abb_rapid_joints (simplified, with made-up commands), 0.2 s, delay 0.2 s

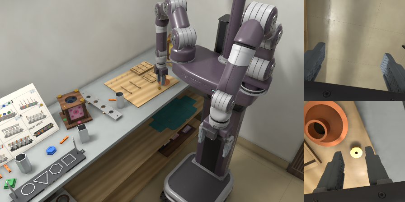R joints 119 44 62 75 -1 0 -100, -79 -439 67, 0 0 -100, 33 95 0, 37. L joints 3 14 26 111 0 29 -3, 388 206 332, 0 0 -100, 0 100 0, 94. Torso joints 900. Base. Camera 1021 464 1108, -57 -51 -65, -66 75 -1
T_ROB_R: MoveAbsJ [119.1,43.8,61.6,75.1,-0.6,-0.4,-99.5], v10, fine, tool0;
T_ROB_R: g_MoveTo 37.2;
T_ROB_L: MoveAbsJ [3.3,14.4,25.7,111.1,-0.1,28.9,-3.2], v10, fine, tool0;
T_ROB_L: g_MoveTo 94.0;
Set_torso [899.9];
Set_base [0.0,0.0,0.0];

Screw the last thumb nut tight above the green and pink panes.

T_ROB_R: MoveAbsJ [118.0,47.9,57.9,76.6,-0.7,-2.3,-98.3], v100, fine, tool0;
T_ROB_L: MoveAbsJ [3.2,14.3,25.6,111.1,-0.2,29.0,-3.1], v10, fine, tool0;
Set_torso [898.9];
Set_base [-0.1,0.0,0.0];
